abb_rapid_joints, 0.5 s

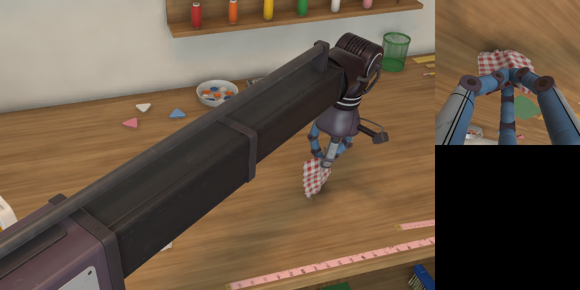R joints 12 216 215 6 -90 -150, 909 -153 918, 2 10 -99, -75 66 5, 0, tips 0 -4 146, 4 4 147, -9 5 146. Torso joints 683. Camera 84 -362 1580, 69 39 -60, 49 -87 0
MoveAbsJ [11.8,216.4,215.3,6.0,-89.9,-150.2], vmax, fine, tool0;
g_MoveTo 0.0;
Set_thumb [0.0,-4.2,146.4];
Set_index [4.4,4.3,146.9];
Set_middle [-9.1,5.3,146.3];
Set_torso [683.2];

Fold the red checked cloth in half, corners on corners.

MoveAbsJ [15.0,216.0,214.8,24.9,-91.5,-153.0], vmax, fine, tool0;
g_MoveTo 44.9;
Set_thumb [0.0,26.3,123.1];
Set_index [-30.9,-17.2,110.2];
Set_middle [26.6,-15.4,112.3];
